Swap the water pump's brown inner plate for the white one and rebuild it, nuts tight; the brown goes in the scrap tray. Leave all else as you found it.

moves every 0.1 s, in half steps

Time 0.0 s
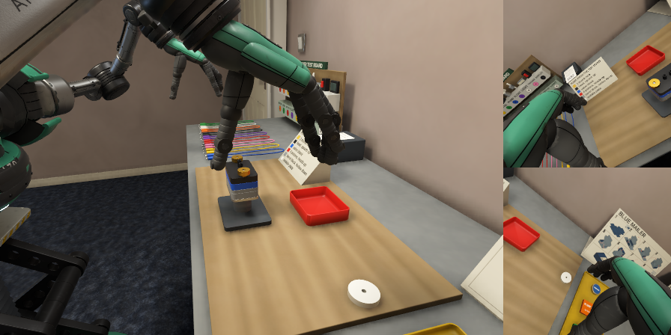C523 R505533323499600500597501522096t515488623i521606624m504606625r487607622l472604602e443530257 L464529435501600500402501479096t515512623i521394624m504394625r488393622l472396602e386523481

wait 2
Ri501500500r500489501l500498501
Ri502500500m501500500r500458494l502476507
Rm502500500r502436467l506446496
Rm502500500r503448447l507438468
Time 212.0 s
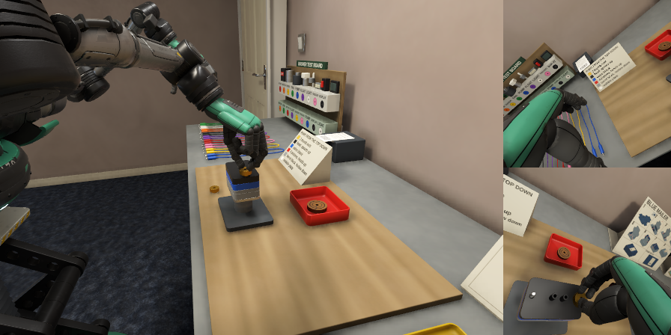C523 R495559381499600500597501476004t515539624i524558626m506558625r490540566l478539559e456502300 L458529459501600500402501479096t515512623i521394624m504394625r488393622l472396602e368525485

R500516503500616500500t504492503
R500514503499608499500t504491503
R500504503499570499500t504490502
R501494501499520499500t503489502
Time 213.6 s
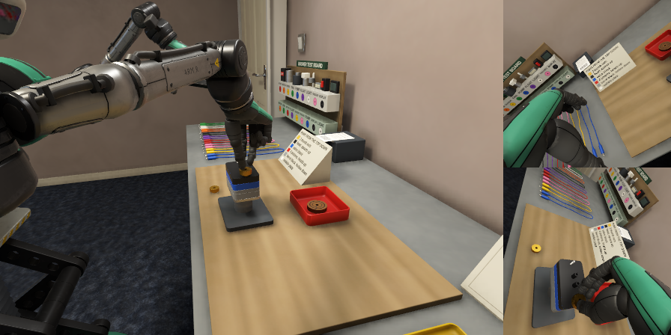C523 R495557382500600499524501597007t515536625i524558626m506558626r490540566l478539559e456515281 L458529459501600500402501479096t515512623i521394624m504394625r488393622l472396602e368525485

R499500499501398501500
R500502497500392500500
R500500500500386500500
R499500501500384500500
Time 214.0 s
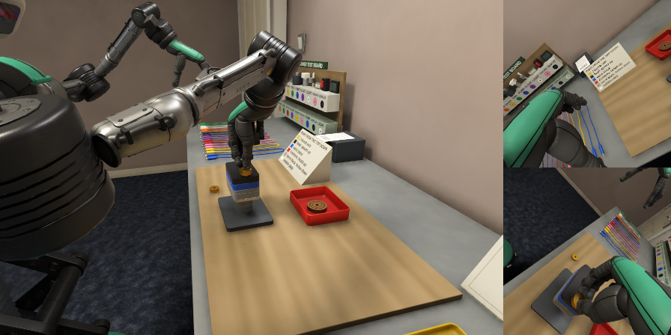C523 R495557381500600500448500586007t515536625i524558626m506558626r490540566l478539559e460524295 L458529459501600500402501479096t515512623i521394624m504394625r488393622l472396602e368525485

R497504500500400500500e502490615
R499514499499444499500
R500518497499498499500
R501516496497558500500
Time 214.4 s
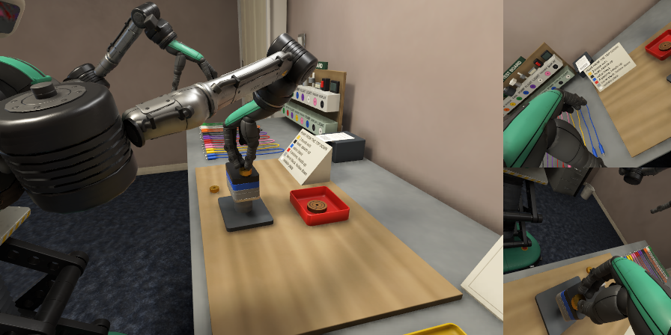C523 R494558382500600501427500569007t513536625i524558626m506558626r490540566l478539559e460523308 L458529459501600500402501479096t515512623i521394624m504394625r488393622l472396602e368524485

R503516497497598500500t501500500e498510388
R503516500500616500500e489498380
R503516500501616501500t503498500e481486394
R500516500501610501500t503498500m500499500
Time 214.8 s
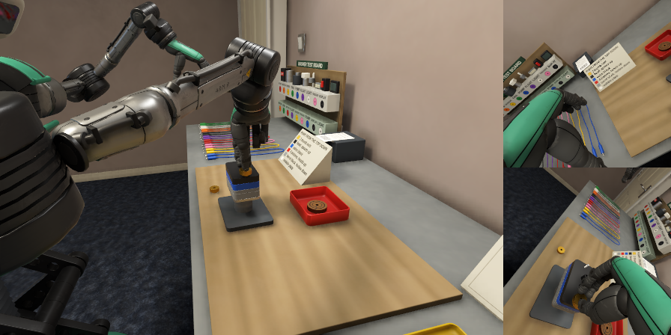C523 R495558382500600500498500600006t514537624i524558626m506558625r490540566l478539559e459522287 L458529459501600500402501479096t515512623i521394624m504394625r488393622l472396602e368525485

R500516500501604501500
R499516499501602501500t503497501m500499500
R499516499501602501500
R497516500501604501500t503497501e498460517
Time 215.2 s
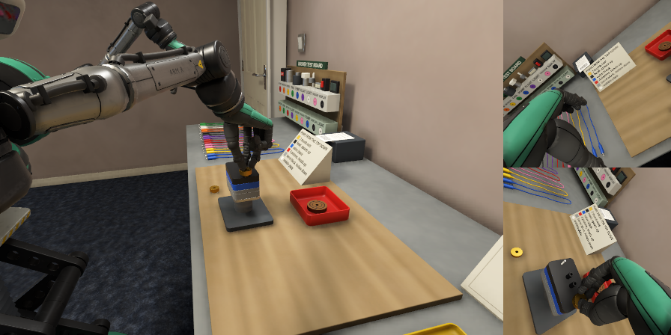C523 R495559382500600500565500576006t514537624i524558626m506559625r490540566l478539559e456515281 L458529459501600500402501479096t515512623i521394624m504394625r488393622l472396602e368525485

R497516500501608501500e503458541
R496516502501612501500e508466562
R496516502500614500500t503496502e510474583
R496516502500616500500t503495502m500498500e507478597
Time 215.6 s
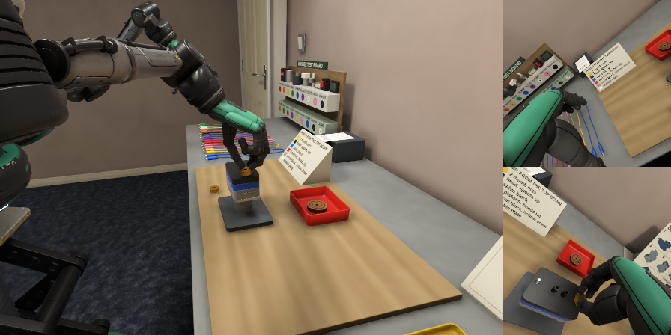C523 R495559381500600500600500506005t515538624i524558626m506559625r490540566l478539559e457507292 L458529459501600500402501479096t515512623i521394624m504394625r488393622l472396602e368525485

R496516502500618500500t503495502e500478608
R497518503500618500500t503494502e496492612
R497518503500616500500t502493502e493510606
R497510503500586500500e491508580
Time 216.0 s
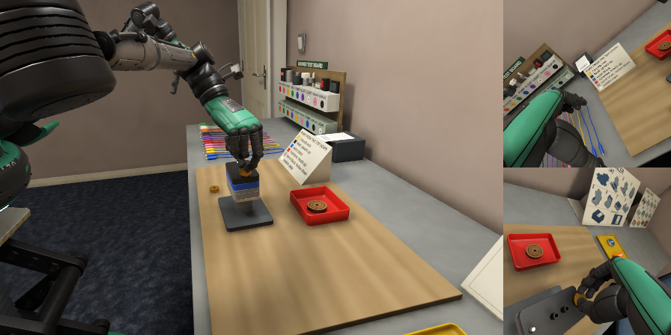C523 R495559381500600500572500431004t517539624i524558626m506559625r490540566l478539559e456504314 L458529459501600500402501479096t515512623i521394624m504394625r488393622l472396602e368525485

R500498503500542500500t501492502m500498500e491496541
R500492503t501491502m500497500
Rt499498501m500498500
Rt498503499m500501500
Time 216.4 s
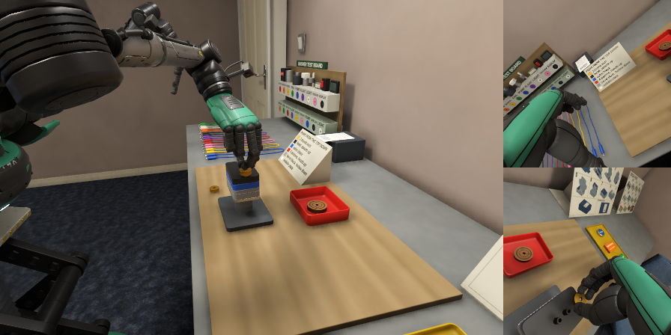C523 R495558381500600500565500424011t517531626i524558626m506556625r490540566l478539559e455504319 L458529459501600500402501479096t515512623i521394624m504394625r488393622l472396602e368525485

Rt498505499
hold
R501500499500472500500t499502499 L500500500
R500500500500426500500
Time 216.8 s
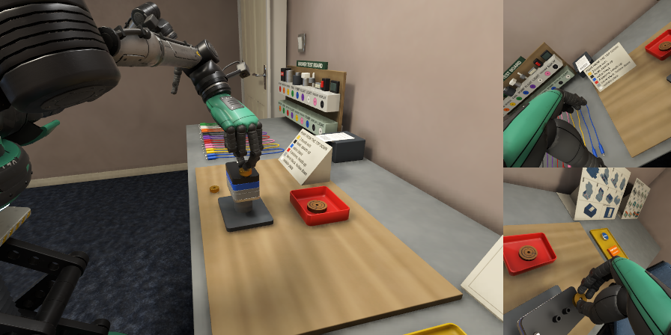C523 R496558381500600500575500434007t515536625i524558626m506558625r490540566l478539559e455503317 L458529459501600500402501479096t515512623i521394624m504394625r488393622l472396602e368525485

R500498500499396499500e504484408
R499496499499386499500
R499498499500384500500
R500500500500384500500e497524398
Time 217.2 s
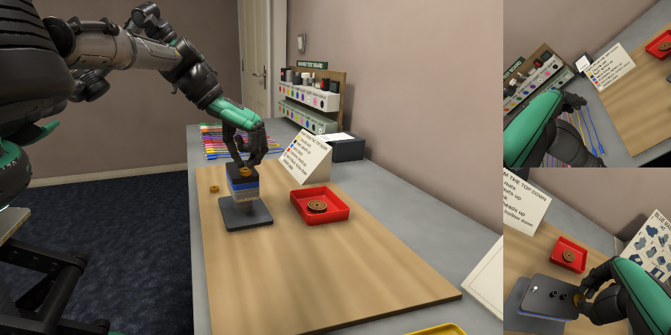C523 R495558381500600499600500499007t515536624i524558626m506558625r490540566l478539559e456503297 L458529459501600500402501479096t515512623i521394624m504394625r488393622l472396602e368525485

R500500500500386500500
R497500500500388500500e494534428
R499498499501392499500
R500498500503396500500
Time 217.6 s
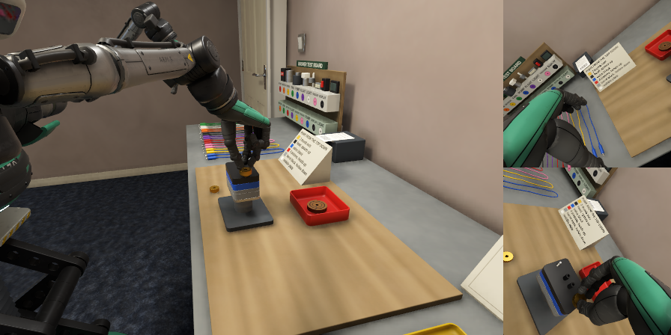C523 R494558381500600499570501572007t515536624i524558626m506558625r490540566l478539559e455509282 L458529459501600500402501479096t515512623i521394624m504394625r488393622l472396602e368525485

R503500500501398501500
R501500501501400501500
R500500500499400501500e518558539
R499500499499394501500
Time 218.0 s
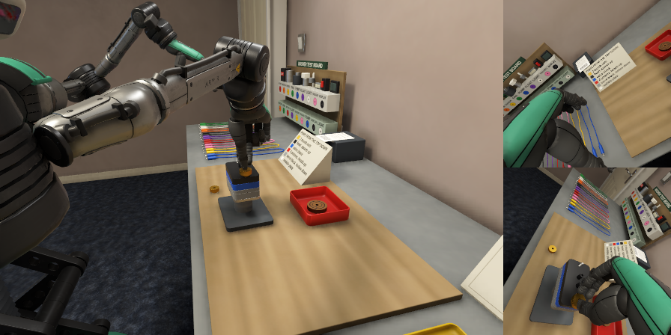C523 R495557381500600499495501600007t515536624i524557626m506558625r490540566l478539559e458520284 L458529459501600500402501479096t515512623i521394624m504394625r488393622l472396602e368525485

R499502499500388500500
R499500499500384500500
R497500500500388500500e505490623
R497510500500426500500
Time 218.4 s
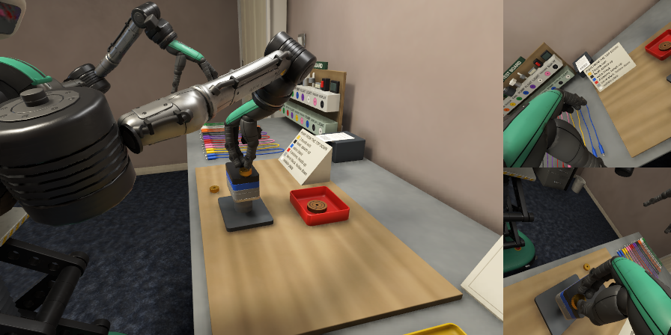C523 R494557381500600501426499567007t515536624i524557626m506558625r490540566l478539559e461524305 L459529459501600500402500479096t515512623i521394624m504394625r488393622l472396602e368525485

R500518500499474499500
R503518497497536500500
R501516499497586500500
R501516499500612500500e492506377
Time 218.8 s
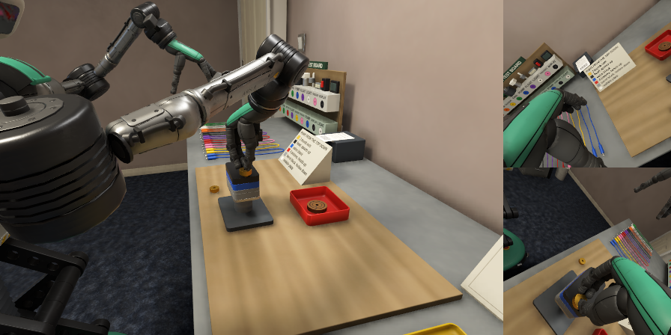C523 R494558381500600500452500588006t513537624i524558626m506558625r490540566l478539559e460525300 L458529459501600500402501479096t515512623i521394624m504394625r488393622l472396602e368525485

R501514499500616500500t502499501e482490385
R501514499501612501500t502498501e480478410
R500514500501606501500e480468434
R500514500503602500500t503497502
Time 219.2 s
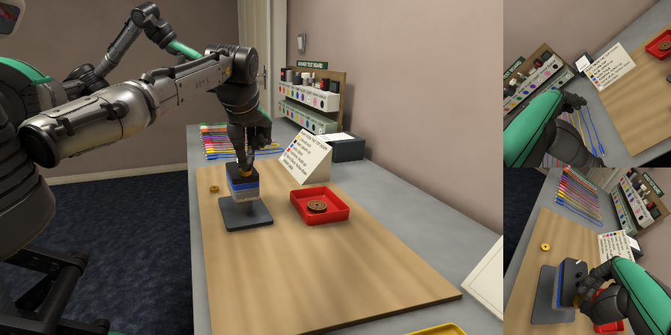C523 R495559382500600499527501596005t514538624i524558626m506558625r490540566l478539559e457520283 L458529459501600500402501479096t515512623i521394624m504394625r488393622l472396602e368525485

R499516501503602500500t503496502
R499516501501604501500
R499516501501606501500t504495502
R500516503503610500500t504493502e507466556
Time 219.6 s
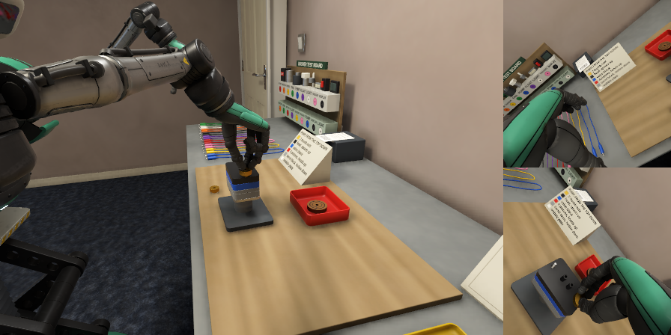C523 R495559381499600500585501552003t514539624i524558626m506558625r490540566l478539559e456512283 L458529459501600500402501479096t515512623i521394624m504394625r488393622l472396602e368525485

R500516503501614499500e508464573
R499516501500616500500t504492502e508474593
R499518501500618500500t504491502e505482603
R500516503500618500500t504490502e499490609
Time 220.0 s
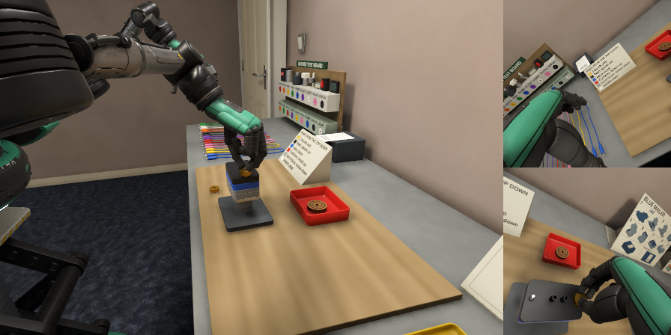C523 R495559381499600501596501472003t515539624i524557626m506557625r490540566l478539559e457506300 L458528459501600500402501479096t515512623i521394624m504394625r488393622l472396602e368525485

R499516501499616499500e495502613
R499512501499602499500t504489502e490506595
R501502501499562499500m500501501e489498556
R501492501500508500500t503488503
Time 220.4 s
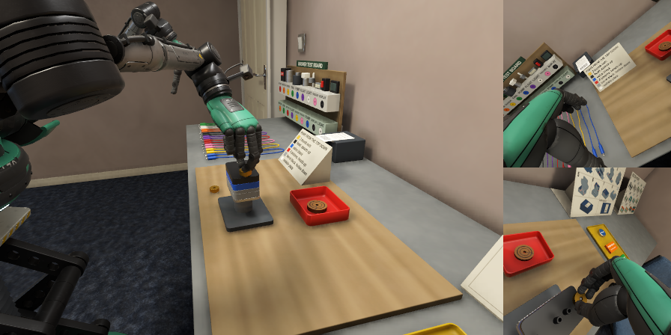C523 R495559381499600500566500425012t518531625i524557626m506557625r490540566l478539559e456505318 L458529459501600500402501479096t515512623i521394624m504394625r488393622l472396602e368525485

R501490501501448499500t500498501
R501492499500406497500t497505499e503480415
R500498497500388497500t497507499e504490399
R499498499499386499500t498505499
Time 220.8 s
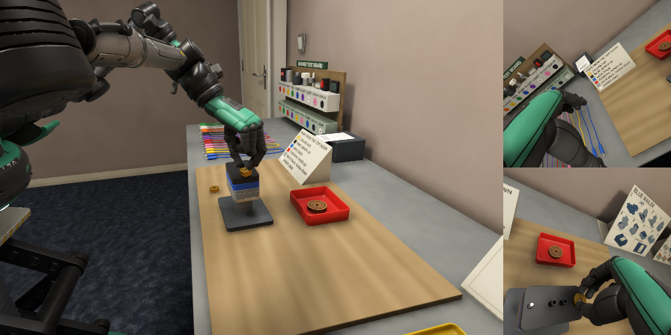C523 R495558381500600500598500481009t516534625i524557626m506558626r490540566l478539559e456502304 L458529459501600500402501479096t515512623i521394624m504394625r488393622l472396602e368525485

R499498501500384500500e498516397
R499500501500384500500
R500500500501388499500
R499500499501390499500e494538437
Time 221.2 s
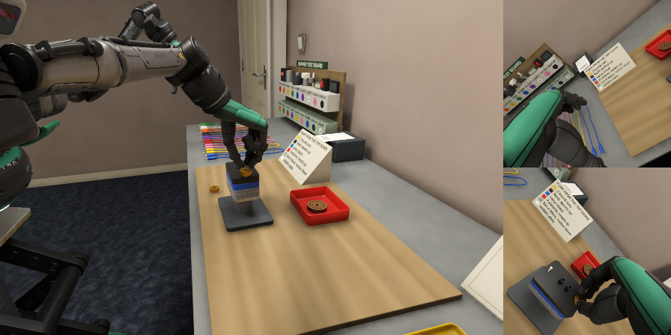C523 R495558382500600499581501558008t515535625i524557626m506558626r490540566l478539559e456508286 L458529459501600500402501479096t515512623i521394624m504394625r488393622l472396602e368525485

R500500497500394500500
R501498499501398501500
R501500501501400501500
R501500501501400501500e516560529
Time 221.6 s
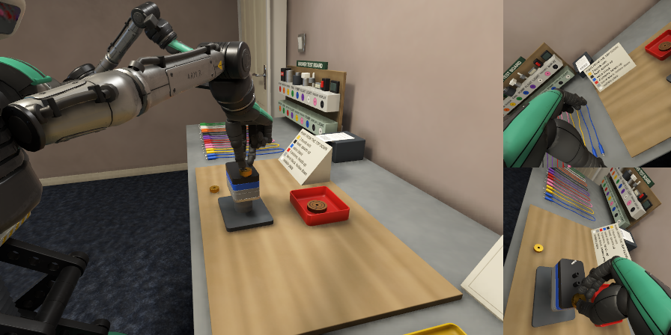C523 R495558381500600499529501596008t515535625i524557626m506558626r490540566l478539559e456517281 L458529459501600500402501479096t515512623i521394624m504394625r488393622l472396602e368525485

R500500500500396500500
R499500499500390500500
R497500500500386500500
R497500500500384500500
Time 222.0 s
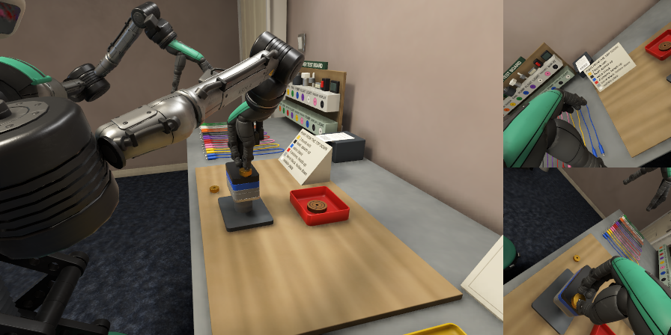C523 R495557381500600500445500583008t515535625i524557626m506558626r490540566l478539559e460525296 L458529459501600500402501479096t515512623i521394624m504394625r488393622l472396602e368525485

R497506500500408500500
R499516499500452500500
R500520497499512499500e502502483
R503516497499568499500e502506416
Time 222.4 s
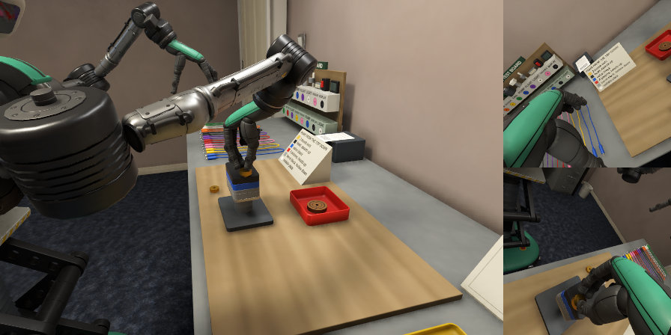C523 R494558381500600501430500571007t514536624i524557626m506558626r490540566l478539559e460524308 L458529459501600500402501479096t515512623i521394624m504394625r488393622l472396602e368524485

R503516497497604500500e496508384
R503516500499616501500t501500500e487502383
R503516500501614501500m500499500e483488404
R501516499501608501500e481476427
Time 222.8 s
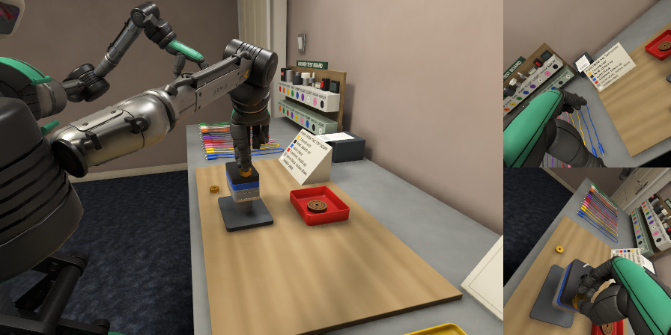C523 R495559382501600499492501600007t514536624i524557626m506558625r490540566l478539559e458523287 L458529459501600500402501479096t515512623i521394624m504394625r488393622l472396602e368525485

R500516500501604501500t502500500m500499500e483466451
R500516500501602501500
R499516501503602500500e491452497
R499516501503606500500e496448521
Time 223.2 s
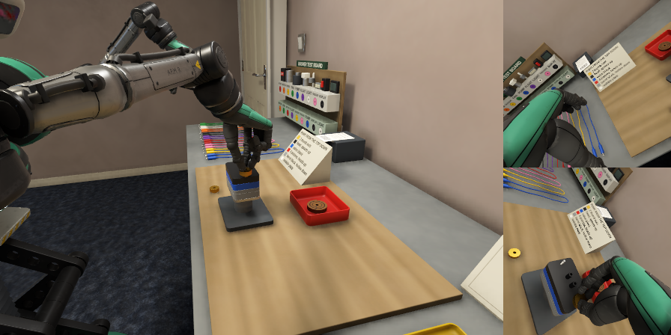C523 R495559382500600500561500579007t514536624i524557626m506558625r490540566l478539559e456514281 L458529459501600500402501479096t515512623i521394624m504394625r488393622l472396602e368525485

R497516500501610501500t503499501
R499516501501614501500
R499516501500616500500t503498501m500499500e510476586
R499516501500616500500e507482600
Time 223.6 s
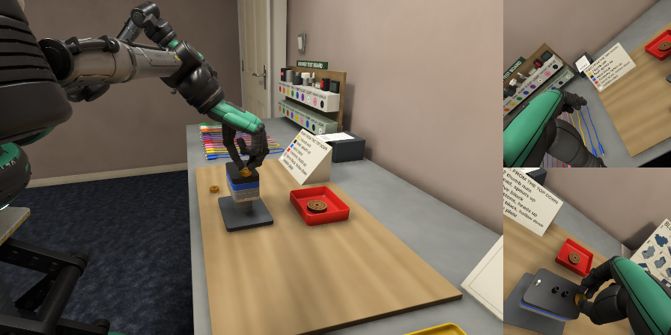C523 R495559381500600500600500501005t514538624i524557626m506558625r490540566l478539559e457507293 L458529459501600500402501479096t515512623i521394624m504394625r488393622l472396602e368525485

R499516501500616500500t503497501e503492610
R500516500500616500500e499506606
R500516500500614500500t503496502e493512606
R499506501500580500500e487494578
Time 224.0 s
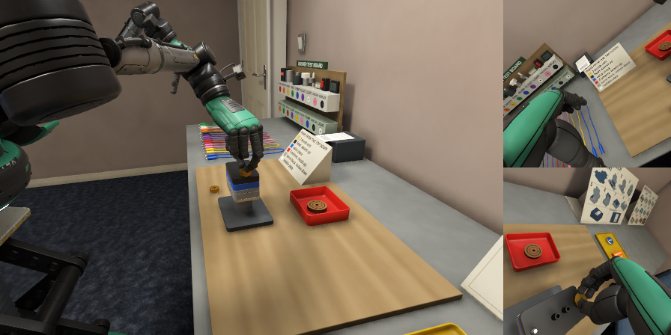C523 R495559381500600500570500429006t514537624i524557626m507559625r490540566l478539559e457506315 L458529459501600500402501479096t515512623i521394624m504394625r488393622l472396602e368525485

R499496501500536500500e486476536
R500492500t501498500
R500492497t498501499
Rt498502499
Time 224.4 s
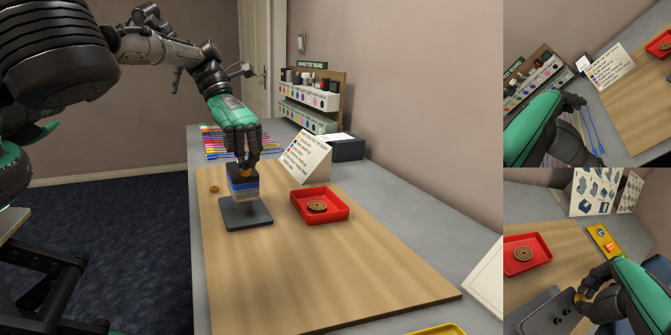C523 R495558381499600500565500424008t516535625i524557626m506557625r490540566l478539559e455503319 L458529459501600500402501479096t515512623i521394624m504394625r488393622l472396602e368525485

Rm500501500
R500500500499496499500
R500500500499462499500
R500500500500418500500e505482428
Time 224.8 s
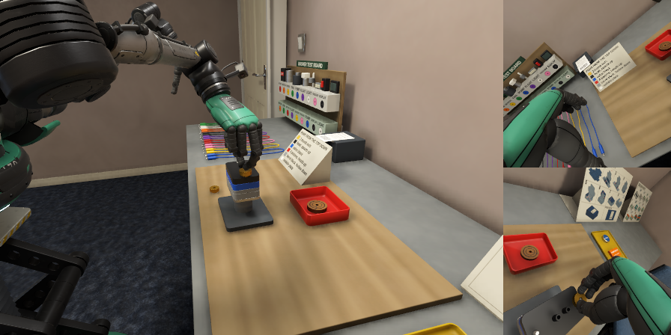C523 R495558381500600499578500437007t515536625i524557626m506558625r490540566l478539559e455502317 L458529460501600500402501479096t515512623i521394624m504394625r488393622l472396602e368525485

R500498497500392500500
R500498497501386499500
R499500499500386500500e500512395
R499500501500384500500
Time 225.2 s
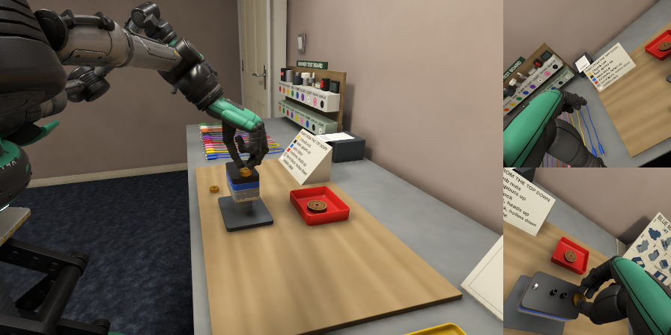C523 R495558381500600499599501513007t515536625i524557626m506558625r490540566l478539559e455501296 L458529459501600500402501479096t515512623i521394624m504394625r488393622l472396602e368525485

R499500501500386500500e496530411
R499500499500388500500
R500498497501392499500
R501500499503396500500
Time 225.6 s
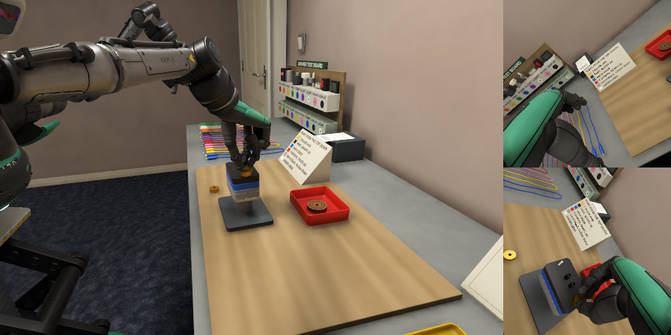C523 R494558381500600499560500580007t515536625i524557626m506558625r490540566l478539559e455509282 L458529459501600500402501479096t515512623i521394624m504394625r488393622l472396602e368525485

R503500500501400501500
R501500501500400500500e518560522
R500500500500398500500
R499502499499392501500
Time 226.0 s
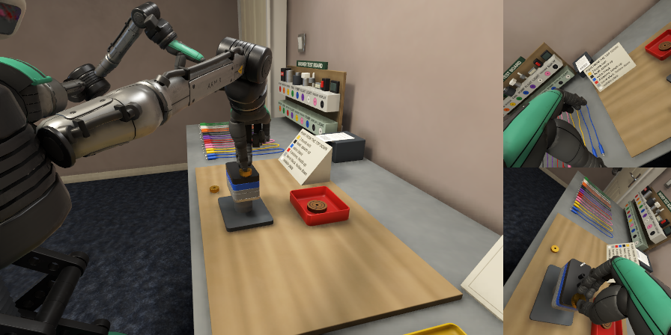C523 R495558381500600499500501600007t515536625i524557626m506558625r490540566l478539559e458521285 L458529459501600500402501479096t515512623i521394624m504394625r488393622l472396602e368525485

R499500499499388501500
R497500500500384500500
R497502500500394500500e504492619
R497512500500434500500
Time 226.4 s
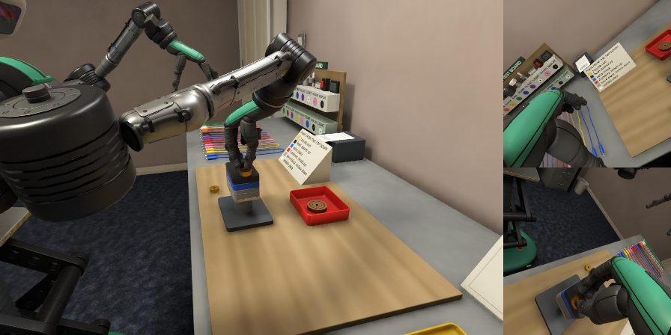C523 R494558381500600501424499566007t515536625i524557626m506558625r490540566l478539559e460524306 L459529459501600500402501479096t515512623i521394624m504394625r488393622l472396602e368525485

R500520500499486499500
R503518497497548500500
R503518497497592500500e498512394
R501518499500614500500e491502379
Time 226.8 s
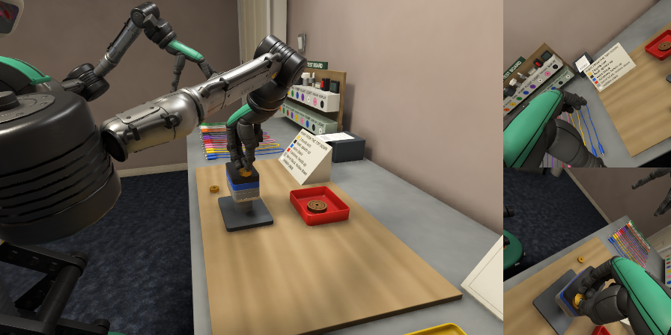C523 R495559381501600500446501584006t512537624i524557626m506558625r490540566l478539559e460524299 L458529459501600500402501479096t515512623i521394624m504394625r488393622l472396602e368525485

R500516500501616501500e483488393
R501514499501612501500t504500500e481476419
R501514499501606501500m500501502e483468445
R501514499501602501500t505501500e485460467
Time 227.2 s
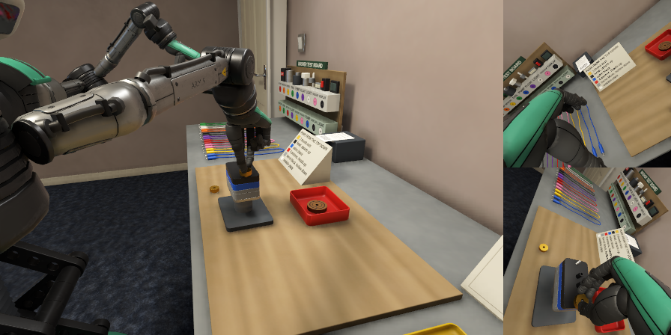C523 R494559382500600500530500595009t513534625i524557626m507558624r490540566l478539559e457519282 L458529459501600500402501479096t515512623i521394624m504394625r488393622l472396602e368525485

R503514497501602501500t506502500e490456490
R504516496501606501500e496456516
R505516494500610500500e502464535
R504516496500612500500m499496501e508466562
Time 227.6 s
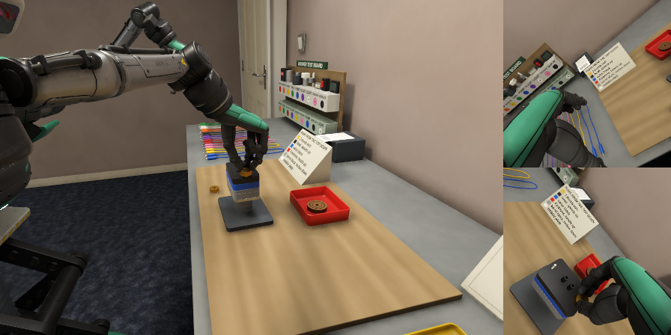C523 R495559382500600500587500549009t516535624i524557626m507561627r490540566l478539559e456510284 L458529459501600500402501479096t515512623i521394624m504394625r488393622l472396602e368525485

R501514499501614501500m499495500e510470583
R500514500500616500500m499495499e509478596
R499514501500618500500t503501500m499494498e503480610
R499514501499618501500i500501500m500494497e496486615
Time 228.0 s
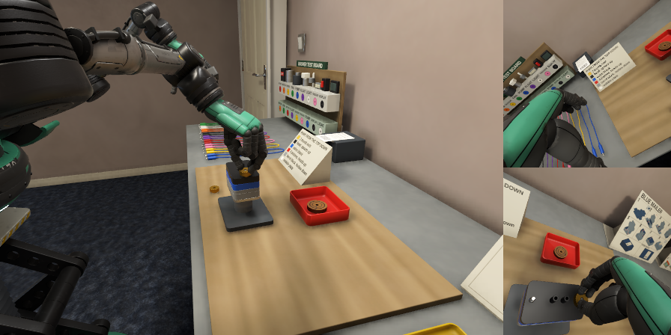C523 R495559381500600501595500469007t514536624i524556625m506561627r490540566l478539559e457504302 L458529459501600500402501479096t515512623i521394624m504394625r488393622l472396602e368525485

R499514499499618501500e495508611
R499508499500596500500i500503501m500493497e494516585
R499496501499552499500i500502500m500492497e493506545
R500490500m500492496
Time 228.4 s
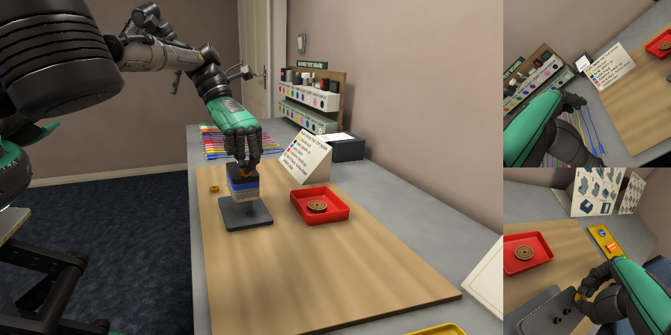C523 R495559381500600500565500424008t517536624i524558625m506560627r490540566l478539559e456505318 L459529459500600500402500479096t515512623i521394624m504394625r488393622l472396602e368525485

R500490500500504500500i500503500
Ri499500500m499492495
Rt498500500i500499500m500499499
Rm500504502
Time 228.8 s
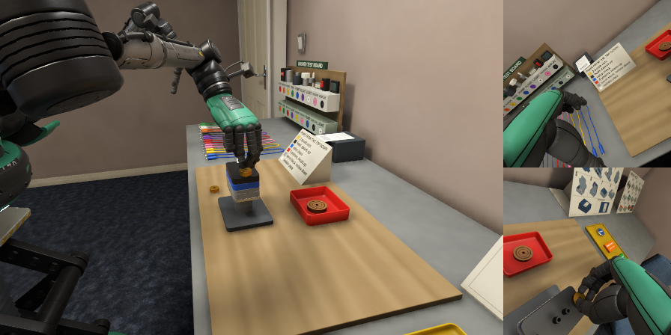C523 R495558381499600500565501424004t518537624i523559625m506553622r490540566l478539559e455504319 L458529459501600500402501479096t515512623i521394624m504394625r488393622l472396602e368525485

R497496506499494499500t497494500i500504500m500510503
R489486517500484497500t498488500i500511500m500514502
R480478533501474499500t499486500i500514500m500515501
R472480545500468500500i500510500
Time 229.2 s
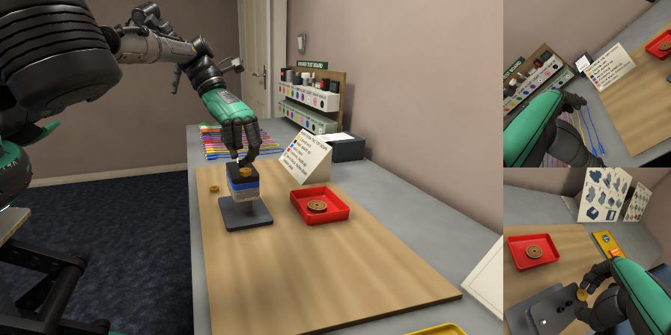C523 R493555386500600500574500433030t515525625i524569625m506569626r490540566l478539559e455503319 L458529459501600500402501479096t515512623i521394624m504394625r488393622l472396602e368525485

R466486551500466500500
R465492555500464500500
R466496553500464500500e491490519
R465504555500464500500
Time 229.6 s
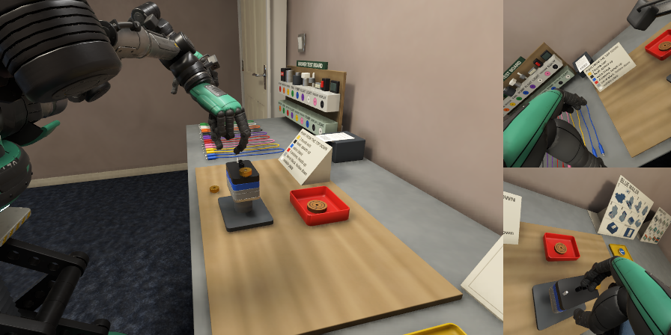C523 R486554396500600500587500452035t515522624i524572625m506572626r490540566l478539559e453501323 L458529459501600500402500479096t515512623i521394624m504394625r488393622l472396602e368525485

R466508553500464500500
R468516552500464500500
R470522549501464499500
R470532546501464499500
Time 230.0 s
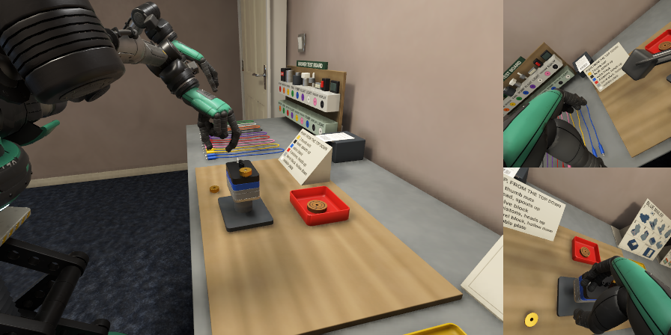C523 R479558408501600500598499479036t515522624i524572625m506572626r490540566l478539559e452503327 L458529459501600500402500479096t515512623i521394624m504394625r488393622l472396602e368525485

R472538542500464500500e507532510
R476544538500464500500e511542505
R481550532500464500500e516554498
R485554525501464501500e515552492
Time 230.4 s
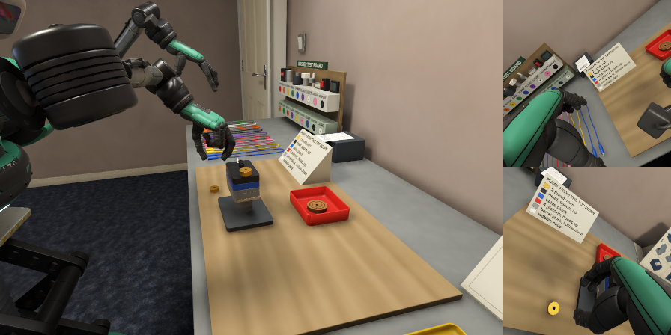C523 R474567416500600499600500506036t515522624i524572625m506572626r490540566l478539559e454511329 L458529459501600500402501479096t515512623i521394624m504394625r488393622l472396602e368525485

R488560519501464501500e512540490
R492560514501464499500
R495560509501466499500
R496554504500470500500
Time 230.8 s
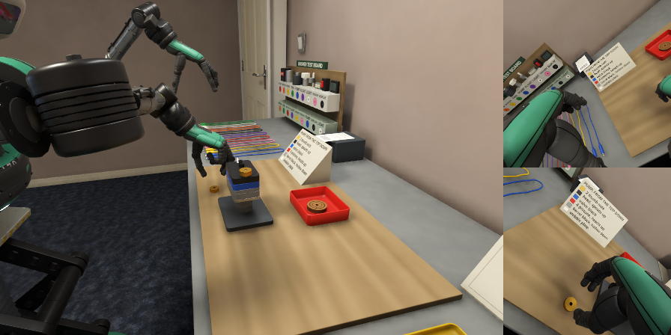C523 R472580418500600500595500531036t515522624i524572625m506572626r490540566l478539559e457518326 L458529459501600500402501479096t515512623i521394624m504394625r488393622l472396602e368525485

R499540501500478500500
R500520500500488500500
hold
hold
hold
